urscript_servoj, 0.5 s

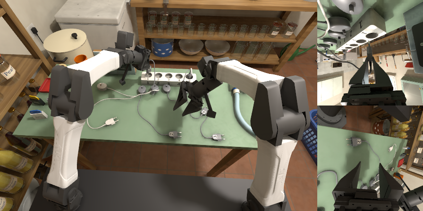R joints 17 33 83 58 48 20, 396 -63 934, -12 67 -74, 5 75 66, 52. L joints 14 46 65 15 67 -17, 654 98 936, 62 -56 -55, 67 74 1, 13. Camera 26 4 1496, 57 3 -82, 6 -100 0
servoj([0.3035, 0.5795, 1.4466, 1.0038, 0.8350, 0.3507]) # right
rq_move(79) # right
servoj([0.2405, 0.8066, 1.1326, 0.2700, 1.1680, -0.2908]) # left
rq_move(212) # left

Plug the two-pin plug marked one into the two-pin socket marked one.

servoj([0.2326, 0.8483, 1.0776, 0.3023, 1.1555, -0.2989]) # left
rq_move(246) # left
